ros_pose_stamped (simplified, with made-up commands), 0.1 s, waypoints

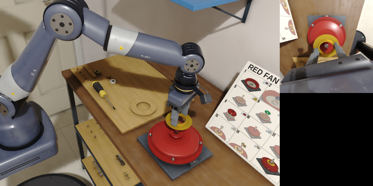R 509 -340 154, 0 0 -100, -96 -29 0, 53. Base. Camera 52 -738 715, 46 63 -62, 82 -57 3
pose: {position: {x: 0.5089, y: -0.3402, z: 0.1543}, orientation: {x: -0.802, y: 0.598, z: 0.000, w: 0.003}}
gripper: {position: 0.0533}
base: {forward: 0.0000, left: 0.0000, turn_left: 0.000}

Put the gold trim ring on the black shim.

pose: {position: {x: 0.5089, y: -0.3402, z: 0.1463}, orientation: {x: -0.802, y: 0.598, z: 0.000, w: 0.003}}
gripper: {position: 0.0475}
base: {forward: -0.0003, left: -0.0002, turn_left: 0.000}
